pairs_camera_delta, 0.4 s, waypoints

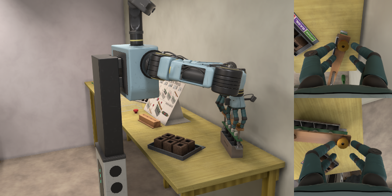R 404 117 1294, 4 97 24, 12 24 -96, 36, tips 18 -26 131, 19 26 131, -19 26 131, -19 -25 131. L 429 62 1513, 3 97 24, 96 -10 26, 36, tips 19 26 131, 19 -26 131, -19 -26 131, -19 25 131. Base. Camera 622, -4 -97 -24

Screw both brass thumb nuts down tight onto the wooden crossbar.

R: position x=+9 y=+4 z=-14 rotation rx=-2.1 ry=-51.6 rz=-12.7 grip=+1 thumb thumb_x=+0 thumb_y=+0 thumb_z=+0 index index_x=+0 index_y=+0 index_z=+0 middle middle_x=+0 middle_y=-1 middle_z=+0 ring ring_x=+0 ring_y=+0 ring_z=+0 | L: position x=+13 y=-4 z=+12 rotation rx=-2.0 ry=-56.4 rz=-14.3 grip=+1 thumb thumb_x=+0 thumb_y=+0 thumb_z=+0 index index_x=+0 index_y=-2 index_z=+0 middle middle_x=+0 middle_y=+2 middle_z=-1 ring ring_x=+0 ring_y=+0 ring_z=+0 | base forward=+0 left=+0 turn_left=+0.0
